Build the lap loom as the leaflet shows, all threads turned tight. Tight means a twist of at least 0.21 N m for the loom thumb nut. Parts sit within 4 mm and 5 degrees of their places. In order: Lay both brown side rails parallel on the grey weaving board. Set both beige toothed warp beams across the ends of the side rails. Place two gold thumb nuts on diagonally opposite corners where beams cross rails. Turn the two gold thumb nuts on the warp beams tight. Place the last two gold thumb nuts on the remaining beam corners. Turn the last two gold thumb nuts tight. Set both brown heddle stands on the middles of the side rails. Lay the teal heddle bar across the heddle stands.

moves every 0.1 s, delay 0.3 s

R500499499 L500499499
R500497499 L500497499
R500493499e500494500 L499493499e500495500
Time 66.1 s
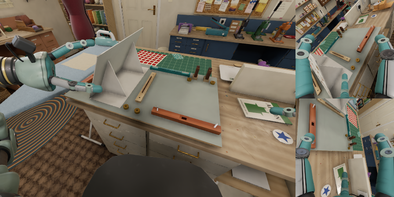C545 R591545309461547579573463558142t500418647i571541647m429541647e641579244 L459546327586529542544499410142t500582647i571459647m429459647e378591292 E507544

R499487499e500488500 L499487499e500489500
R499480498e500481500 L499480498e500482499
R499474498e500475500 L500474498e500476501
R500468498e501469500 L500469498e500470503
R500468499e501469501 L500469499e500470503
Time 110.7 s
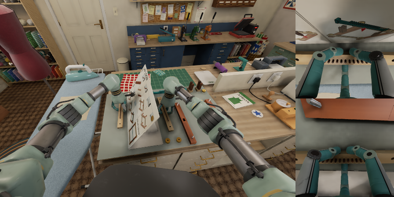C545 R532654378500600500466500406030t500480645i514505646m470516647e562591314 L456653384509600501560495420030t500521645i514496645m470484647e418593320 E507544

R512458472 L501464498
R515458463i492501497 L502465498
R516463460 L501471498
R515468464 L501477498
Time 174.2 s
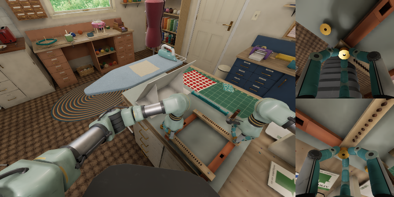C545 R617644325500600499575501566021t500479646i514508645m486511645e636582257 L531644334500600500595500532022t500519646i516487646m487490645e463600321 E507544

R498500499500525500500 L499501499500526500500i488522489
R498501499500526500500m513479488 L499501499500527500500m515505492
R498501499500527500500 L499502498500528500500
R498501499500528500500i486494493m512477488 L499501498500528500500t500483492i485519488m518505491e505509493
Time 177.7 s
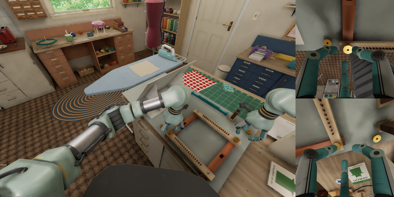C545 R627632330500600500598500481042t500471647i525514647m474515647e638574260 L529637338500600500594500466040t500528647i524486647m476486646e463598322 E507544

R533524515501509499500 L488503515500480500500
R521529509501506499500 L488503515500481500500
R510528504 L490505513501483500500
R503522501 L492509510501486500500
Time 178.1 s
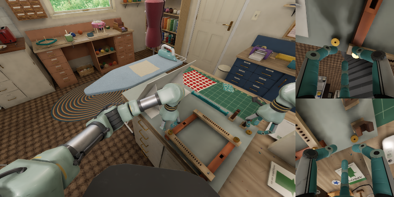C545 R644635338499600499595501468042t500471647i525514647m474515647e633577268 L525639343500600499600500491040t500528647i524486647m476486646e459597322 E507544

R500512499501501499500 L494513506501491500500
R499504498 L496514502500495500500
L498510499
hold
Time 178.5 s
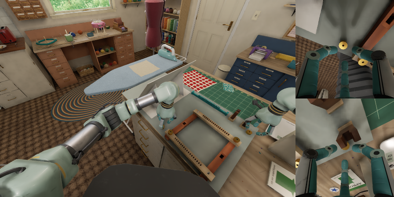C545 R648645339500600500593500464042t500471647i525514647m474515647e631581270 L522642348500600500599500512040t500528647i524486647m476486646e458599322 E507544

L499500499
hold
hold
R498504499499500500500 L499504499t500501500i501499500m499499500
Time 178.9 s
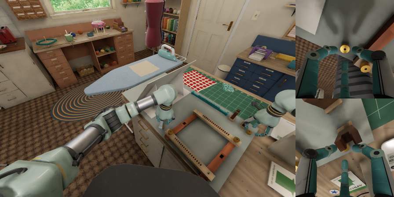C545 R649646340500600501593500464042t500471647i525514647m474515647e631581270 L522646349500600500599500514040t500528647i524486647m476486646e458600321 E507544

R498510499 L499509499
R498515499 L499514498
R498515499 L499515498
R498514499 L499514498
R499511499 L499512499
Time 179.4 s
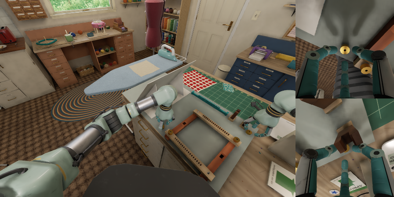C545 R649648340500600500593500464042t500471647i525514647m474515647e630583271 L522648349500600499599500514041t500529647i525485647m475486646e459602320 E507544

R498506499 L498507499
R498502499
hold
hold
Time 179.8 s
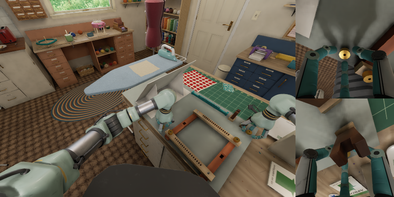C545 R648653340500600499593500463042t500471647i525514647m474515647e629585272 L522653349500600499599501514042t500529647i525485647m475486646e459605318 E507544

hold
Rt500505500i496498500m505497500 Lt500495500i495503500m504502500
hold
Rt500505500i496498500m505497500 Lt500495500
Rt500505500i495498500m505497499 Lt500495500i495503500m504502500
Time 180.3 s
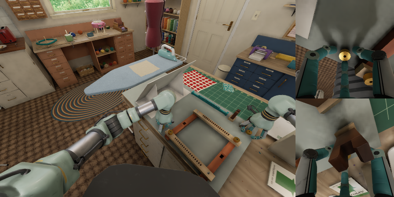C545 R648654340500600500593500464041t500472646i525514647m475515647e629585272 L522654349500600500599500514041t500528647i525485647m475486646e459605318 E507544

Rt500505500i496498500m505497500 Lt500495500i495503500m504502500
Rt500505500i496498500m505497500 Lt500495500i495503500m504502500
Rt500505500i496497500m504497500 Lt500499500i495503500m504502500
Rt500501499i498499499m502499499 Lt500501500i500501499m501501500
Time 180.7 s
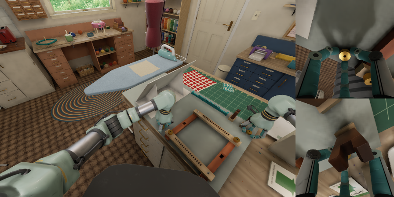C545 R648654340500600500593500464028t500479647i519511647m481511647e629585272 L522654349500600500599500514028t500521647i519489647m480488646e459605318 E507544

Rt500504498i494497497m506496497 Lt500496498i495504497m504503498
Rt500507497i490495495m510494495 Lt500492497i491505495m508505496
Rt500509496i489494494m512493494 Lt500490496i489506495m509505495
Lt500493497i492504496m507504497
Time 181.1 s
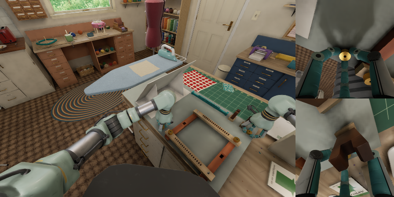C545 R648654340500600500593500464025t500480647i518510647m482510647e629585272 L522654349500600500599500514026t500521647i517490647m482489647e459605318 E507544

R498492498 L499494498e504500499
R499483498t500507497 L499486499
R499471498500498500500 L499476499t500494498
R499461498500494500500 L499465499
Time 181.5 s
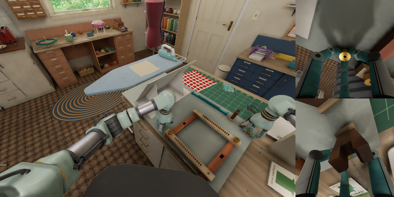C545 R648653340500600500593500464023t500481646i517510646m483510647e629585272 L522653349500600500599501514023t500519646i516490646m482490646e459605317 E507544

R498454499500488500500 L499457499
R498452499500483500500 L499450498
R498451499500479500500 L498449499t500492497i491506496m508506496
R499452498500478500500 L498453498i490506495m509506495
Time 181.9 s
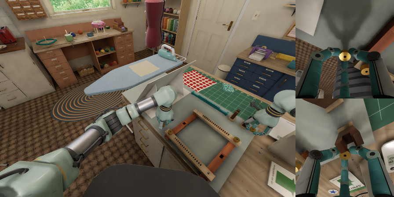C545 R648642340500600500595500470023t500481646i517510646m483509647e631580271 L522643349500600500599500514023t500519647i516490646m482490646e458600321 E507544

R498452498500477500500 L498461499t500491496i489507495m510506495
R499453498500477500500 L499470498
R498455499500479500500 L499480499i489506495
R498460499500481500500i490494496m512495494 L499489499
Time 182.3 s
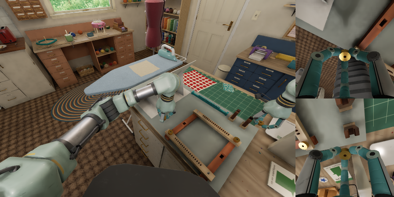C545 R648626339500600500600500496023t500481646i517510646m483509647e634573270 L522627349500600500599500514023t500519646i516491646m483490646e456586328 E507544

R498467499500485500500
R499474498500488500500
R499482498500492500500
hold
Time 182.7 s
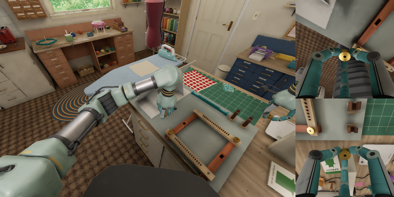C545 R648612340500600500598500520023t500481646i518510646m483510646e634567271 L522622349500600500599501514023t500519646i516490646m483490646e456582330 E507544

hold
hold
hold
hold
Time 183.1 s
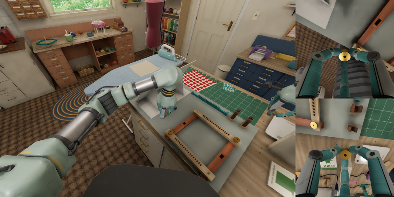C545 R648608339500600500596500527023t500481646i518510646m484510646e634565271 L522622349500600500599501514023t500519646i516490646m483490646e456582330 E507544

Ri488495495m510494495
R497498498
hold
Lm509507496
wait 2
B500500497
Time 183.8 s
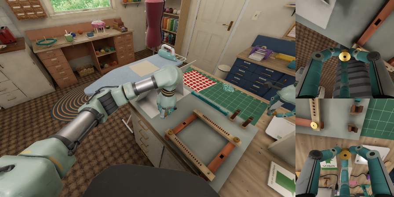C545 R648608339500600500596500527023t500481646i518510646m483510646e634565271 L522622349500600500599501514023t500519646i516490646m483490646e456582330 E507544

B500500488
B500501476
B501502462
B501502450
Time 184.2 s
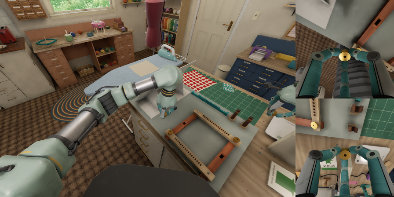C545 R648608339500600500596500527023t500481646i518510646m483510646e635565270 L522623349500600500599500514023t500519646i516490646m483490646e457582330 E507544

L499498498 B501502439
B501503432
B502503425
B502503420
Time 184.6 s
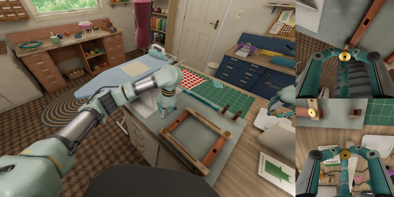C545 R648608339500600500596500527023t500481646i518510646m483510646e636565268 L522623349500600499599500514023t500519646i516490646m483490646e459582330 E507544

B502503418
B501504419
R498497499 B501503422
B501503427
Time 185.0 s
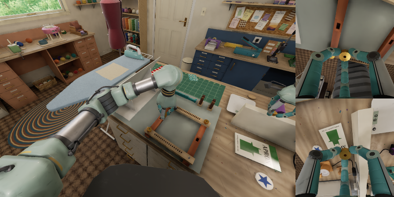C545 R648608339500600500596500527023t500481646i518510646m483510646e636565267 L522622349500600500599501514023t500519646i516490646m483490646e459582331 E507544

B502502434
B501502443
B501502454
Ri488494494m511496495 B500502466
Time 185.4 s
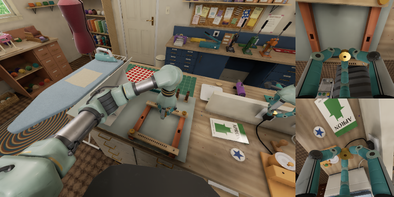C545 R648608339500600500596500527023t500481646i518510646m483510646e635565269 L521622349499600500599501514023t500519646i516490646m483490646e458582331 E507544

B501501479
hold
hold
hold
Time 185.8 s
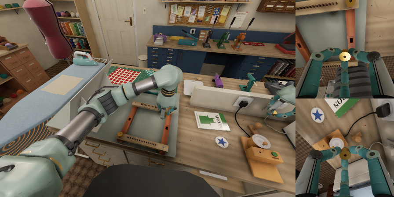C545 R648608340500600500596500527023t500481646i518510646m483510646e634565271 L521623349499600500599501514023t500519646i516490646m483490646e456582330 E507544

hold
hold
hold
R489500497500498500500 L493499503500497500500
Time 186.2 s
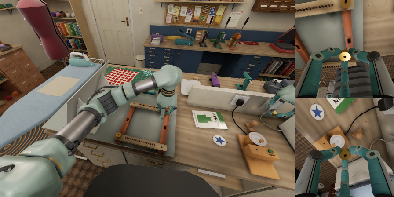C545 R648608340500600500596500527023t500481646i518510646m483510646e634565271 L522623349500600499599501514023t500519646i516490646m483490646e456582330 E507544

R479502497501496501500 L487501509500493500500
R465506497502494501500 L478503517500488500500
R456507496502493502500 L472505522500485500500i490506495m510506494
R446510495502491503500m510494496 L466505527501482500500
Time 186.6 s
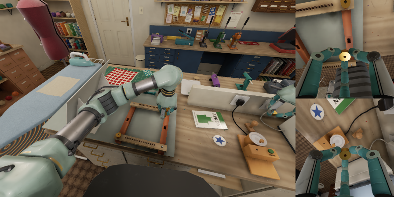C545 R646608339500600500596500528023t500481646i518510646m483510646e635565271 L521623350499600499599501516023t500519646i516490646m482490646e455582330 E507544

R441511495503490504500 L463506530501480500500
R438513494503489504500 L462506532501479499500
R437513495503488504500e494517506 L461507533500478500500
R436513495502488504500i489494495m512495495 L461507533500478500500
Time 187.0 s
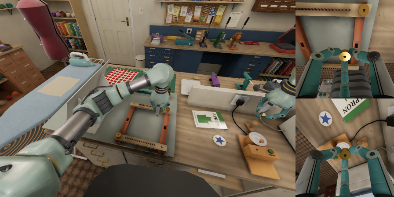C545 R631612338497600502593502537023t500481646i517510646m483510646e636568267 L511625358499600500594501534023t500519646i516490646m483490645e448582330 E507544

R436513496501488505500 L461507532500478500500
R436512495501489504500 L461507532501478500500e491504498
R436511495501488504500 L461506532501478500500
R435510494500488503500 L461507532501478500500
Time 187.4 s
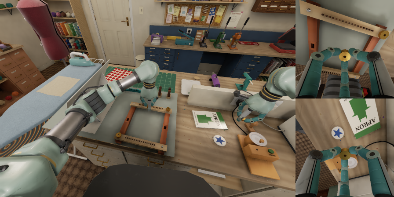C545 R606617337492600505585505552023t500481646i517510646m482510647e634573269 L496628372500600499579501561023t500519646i516491646m483490645e441583330 E507544

R436509494500488503500e479516527 L462506531501479500500
R436508493499489502500e476517529 L466508528501481500500m509506496
R436508491499489501500 L472511523501484500500
R436507489499489500500 L481515514501490500500
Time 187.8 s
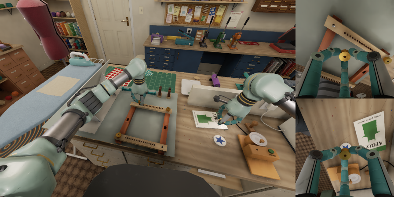C545 R586621336487599504578507562023t500481646i517510646m483510647e629578276 L485631382500600499563500578023t500519646i516491646m483490645e439583330 E507544

R436505488499489499500 L490516506501491500500
R436505486499489498500e465508536 L496511500501476500500
R436505483499489497500e460508537 L499505498500456500500
R437506480499489497500e458508535 L499500498500442500500
